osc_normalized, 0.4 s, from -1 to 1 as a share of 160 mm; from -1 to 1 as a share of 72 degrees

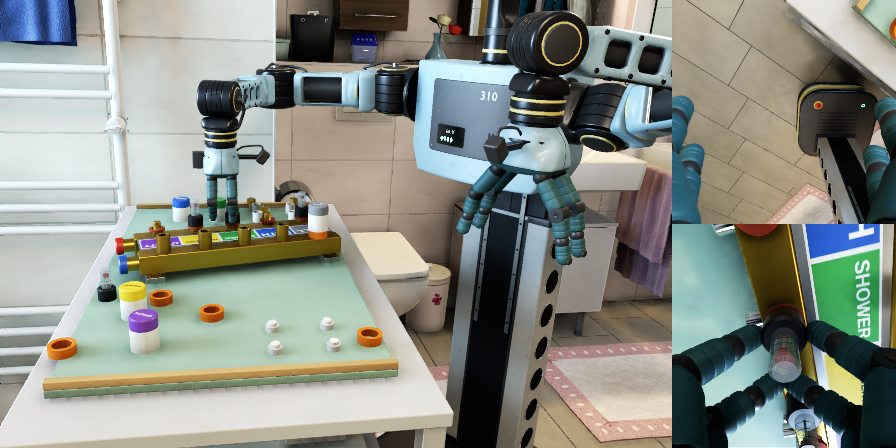R 487 -302 85, 0 0 -100, 55 83 0, 25, tips 16 -20 131, 19 21 131, -19 8 127, -19 -7 127. L 472 310 207, 0 0 -100, 0 -100 0, 112, tips 19 66 131, 19 -66 131, -19 -66 131, -19 66 131. Base. Camera 1105 636 432, -67 -68 -31, -72 69 4

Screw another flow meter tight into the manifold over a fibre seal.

[0.002, 0.000, 0.186, 0.000, 0.000, 0.000, 0.39, 0.012, -0.023, 0.002, 0.000, 0.018, 0.002, 0.000, 0.090, 0.023, 0.000, -0.092, 0.025, 0.000, 0.000, 0.000, 0.000, 0.000, 0.000, -1.00, 0.000, 0.000, 0.000, 0.000, 0.000, 0.000, 0.000, 0.000, 0.000, 0.000, 0.000, 0.000, 0.000, 0.000, 0.000]
